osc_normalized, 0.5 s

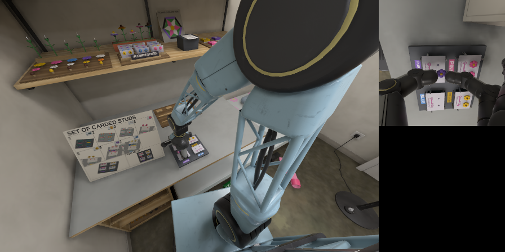R 436 147 839, 7 2 -100, 97 22 7, 12, tips 0 -19 158, 30 113 165, 0 16 160, -30 113 166. Base. Camera 18 186 1496, 67 -15 -72, -22 -98 0

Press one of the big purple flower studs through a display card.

[-0.044, 0.003, -0.065, -0.005, 0.012, -0.001, 0.90, 0.000, 0.000, 0.000, 0.000, 0.000, 0.000, 0.000, 0.000, 0.000, 0.000, 0.000, 0.000, 0.000, 0.000, 0.000]
